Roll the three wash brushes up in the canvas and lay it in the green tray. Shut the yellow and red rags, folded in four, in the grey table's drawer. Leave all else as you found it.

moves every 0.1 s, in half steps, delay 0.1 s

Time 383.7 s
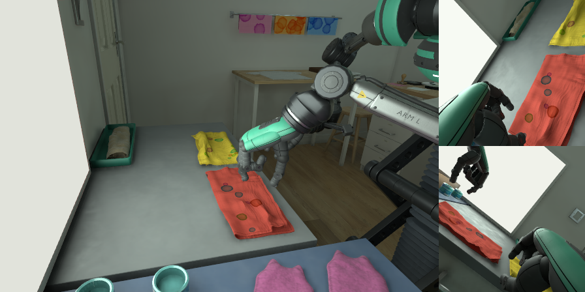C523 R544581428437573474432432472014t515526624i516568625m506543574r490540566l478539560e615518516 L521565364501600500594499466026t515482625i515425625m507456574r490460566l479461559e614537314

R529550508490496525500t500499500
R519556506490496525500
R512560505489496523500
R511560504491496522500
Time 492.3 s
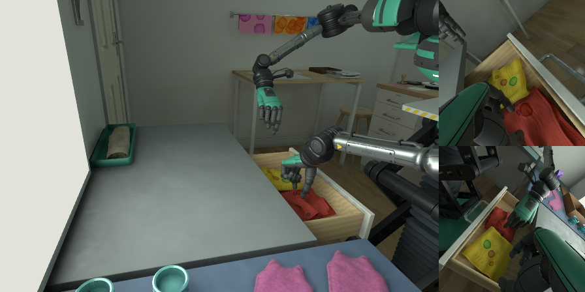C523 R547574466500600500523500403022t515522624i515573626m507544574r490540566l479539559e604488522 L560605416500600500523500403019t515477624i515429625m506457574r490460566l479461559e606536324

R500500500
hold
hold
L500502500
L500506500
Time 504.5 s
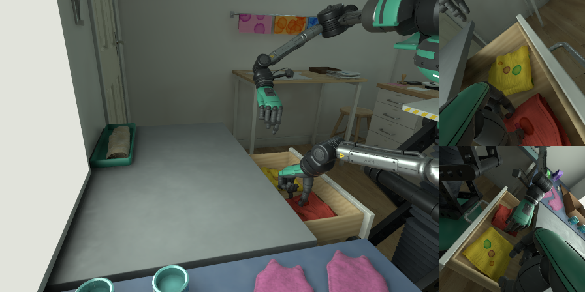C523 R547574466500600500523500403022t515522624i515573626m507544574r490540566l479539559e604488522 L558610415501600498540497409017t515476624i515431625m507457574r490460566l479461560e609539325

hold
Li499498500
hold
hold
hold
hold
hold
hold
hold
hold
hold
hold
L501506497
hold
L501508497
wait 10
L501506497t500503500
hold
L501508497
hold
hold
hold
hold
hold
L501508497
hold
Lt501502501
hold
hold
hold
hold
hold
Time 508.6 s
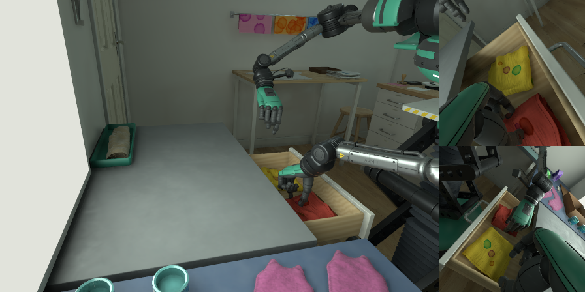C523 R547574466500600500523500403022t515522624i515573626m507544574r490540566l479539559e604488522 L558610415501600498540497409017t515476625i515431625m507457574r490460566l479461560e609539325

L501506497
hold
L501508497
hold
hold
hold
hold
hold
hold
hold
L501506497
hold
L501508497
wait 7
Lt501502500i500499501
hold
L501506497
hold
L501508497t500502500
Li499498500
hold
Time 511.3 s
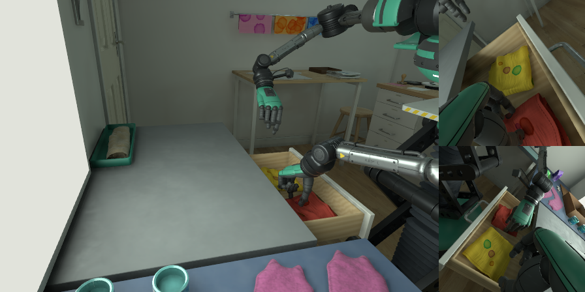C523 R547574466500600500523500403022t515522624i515573626m507544574r490540566l479539559e604488522 L558610415501600498540498409017t515476624i515431626m507457574r490460566l479461560e609539325

hold
hold
Lt500501501
L501508497
Li500498500
hold
Li500498499
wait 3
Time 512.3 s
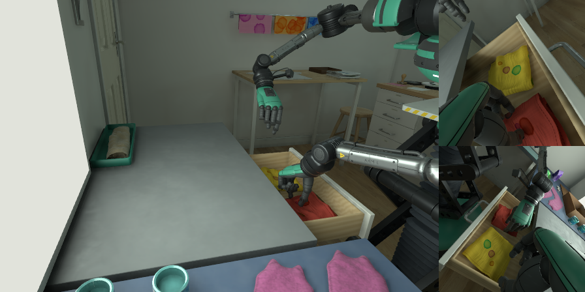C523 R547574466500600500523500403022t515522624i515573626m507544574r490540566l479539559e604488522 L558610415501600497540497409018t515476625i515429625m507457574r490460566l479461560e609539325

L501506497i500501501
Lt501501500
hold
L501508497i500501500
hold
Lt501501500i500501500
hold
Li500502500
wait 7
Lt501500500
hold
hold
L501508497
Li500501499
hold
hold
Lt501500501
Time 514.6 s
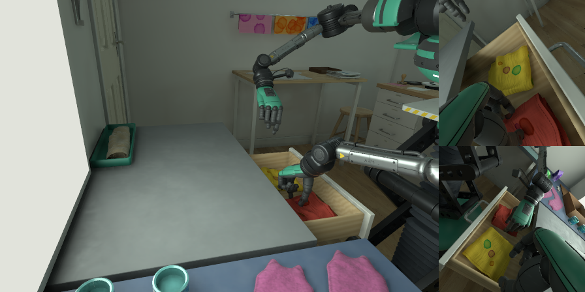C523 R547574466500600500523500403022t515522624i515573626m507544574r490540566l479539559e604488522 L558610415501600498540497409017t515476624i515432625m507457574r490460566l479461560e609539325

hold
hold
Li500500501
Li500499501
hold
L501506497
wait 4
L500508500i499499500
hold
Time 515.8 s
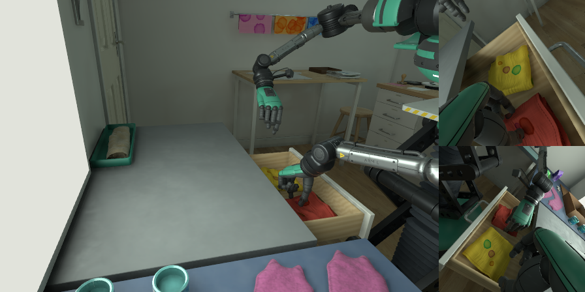C523 R547574466500600500523500403022t515522624i515573626m507544574r490540566l479539559e604488522 L558610415501600498540497409016t515475625i515431625m507457574r490460566l479461560e609539325

L501508497t501501500
hold
Li500499500
L501506497
hold
Li500499500
L502508499
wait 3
L501506497497500499500
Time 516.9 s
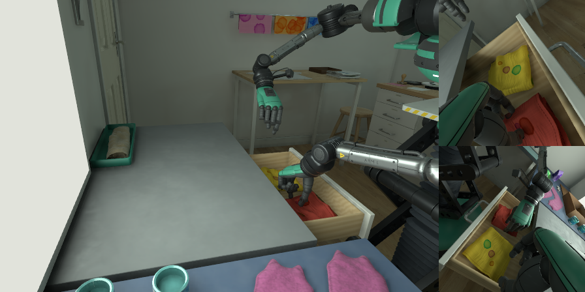C523 R547574466500600500523500403022t515522624i515573626m507544574r490540566l479539559e604488522 L558610415501600498540497409017t515475624i515431625m507457574r490460566l479461560e609539325

Lt500502500
L500506500497500499500
hold
hold
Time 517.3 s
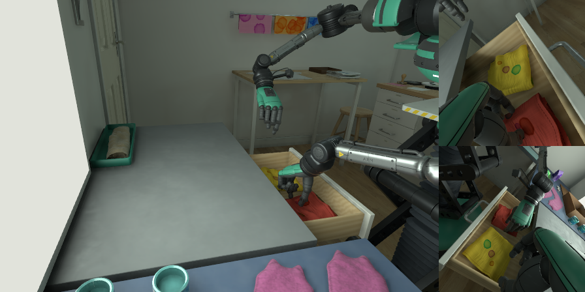C523 R547574466500600500523500403022t515522624i515573626m507544574r490540566l479539559e604488522 L558610415502600496540496409017t515476624i515431625m507457574r490460566l479461560e609539326

L501508497i500499501
hold
hold
Li500498501
Lt500499500
hold
L503508496i500497500
hold
L501506497i500497500
L501506497
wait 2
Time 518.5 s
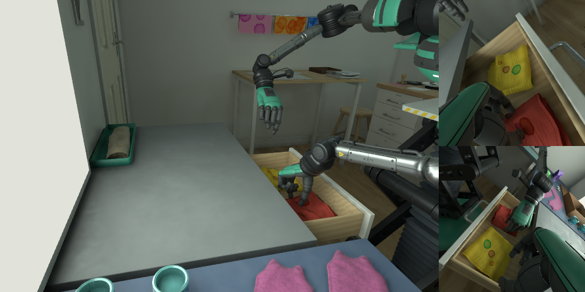C523 R547574466500600500523500403022t515522624i515573626m507544574r490540566l479539559e604488522 L558610415501600496540496409017t515476624i515431625m507457574r490460566l479461560e609539326

hold
hold
L501508497i499497501
hold
hold
L501506497
hold
hold
hold
Li500497500
hold
hold
hold
L501508497
hold
L501506497
hold
hold
Lt499500501
Li500498501
hold
hold
Lt500501500
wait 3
Lt499501499
hold
Lt499502499
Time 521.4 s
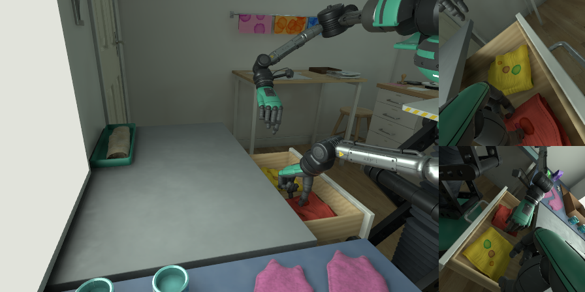C523 R547574466500600500523500403022t515522624i515573626m507544574r490540566l479539559e604488522 L558610415501600496540496409017t515476624i515431626m507457574r490460566l479461560e609539326

hold
hold
Lt500500501
hold
Lt501499500
Lt501499500
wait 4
L502506499
Li499498500
hold
hold
hold
Li500498500
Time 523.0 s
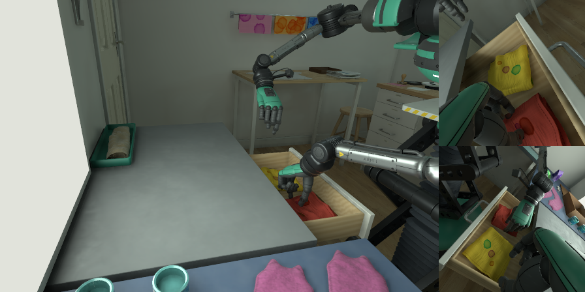C523 R547574466500600500523500403022t515522624i515573626m507544574r490540566l479539559e604488522 L558610415502600496540496409017t515476624i515431625m507457574r490460566l479461560e609539326

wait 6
Li500499501
hold
hold
L501504497
Lt501499500
hold
hold
L500500500500500500500
hold
hold
hold
L500500500
hold
Lt500501500
hold
hold
L500502500i501499499
L500504500t500502500i501498499
L502500499
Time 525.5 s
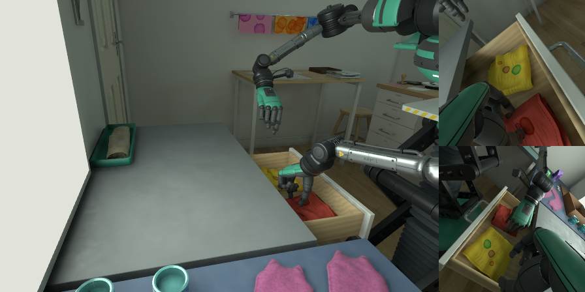C523 R547574466500600500523500403022t515522624i515573626m507544574r490540566l479539559e604488522 L558610415501600496540496409017t515476624i516430625m507457574r490460566l479461560e609539326

L501496497t500504500i500495500
L502494495503500501500t500504500i499497500
L503492492505500502500t500505500
L505494488t500502500
